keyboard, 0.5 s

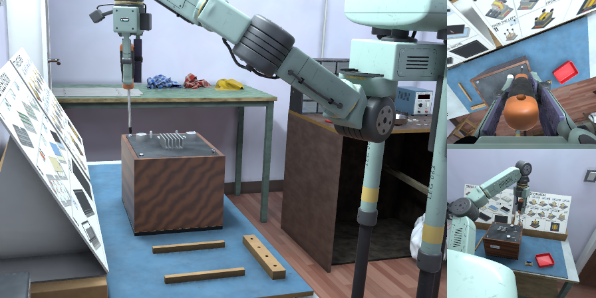R -205 131 1206, 1 100 0, 5 0 100, 29. Base. Camera 441, 1 24 97, 100 -4 0

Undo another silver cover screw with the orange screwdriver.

> w1 e56 x29
